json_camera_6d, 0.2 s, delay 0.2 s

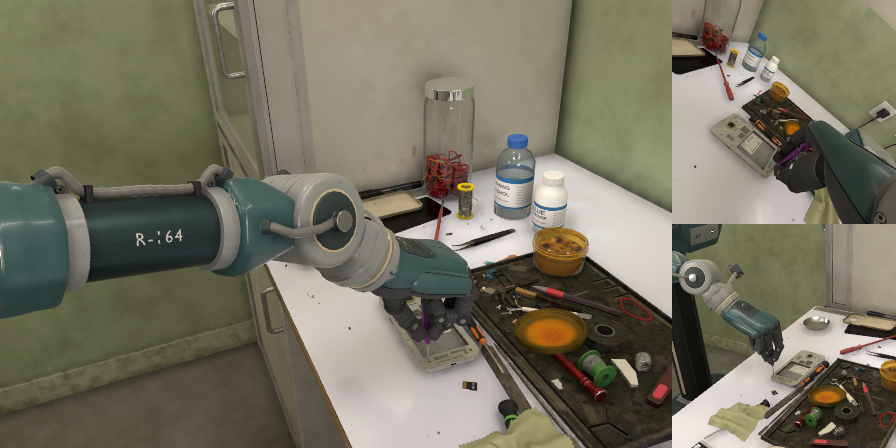R 92 105 587, 17 80 57, 87 -39 30, 0, tips 15 39 124, 24 55 126, 6 51 125, -10 41 61, -21 40 55. Camera 447, -8 -87 -49
{"arm": {"position": [0.092, 0.105, 0.587], "rotation": [-0.463, -0.445, 0.766, 0.870, -0.393, 0.298], "gripper": 0.000, "thumb": [0.015, 0.039, 0.124], "index": [0.024, 0.055, 0.126], "middle": [0.006, 0.051, 0.125], "ring": [-0.010, 0.041, 0.061], "little": [-0.021, 0.040, 0.055]}}

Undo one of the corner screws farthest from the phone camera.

{"arm": {"position": [0.091, 0.104, 0.590], "rotation": [0.035, -0.537, 0.843, 0.977, -0.157, -0.141], "gripper": 0.000, "thumb": [0.015, 0.042, 0.123], "index": [0.024, 0.053, 0.125], "middle": [0.006, 0.050, 0.124], "ring": [-0.010, 0.041, 0.061], "little": [-0.021, 0.040, 0.056]}}
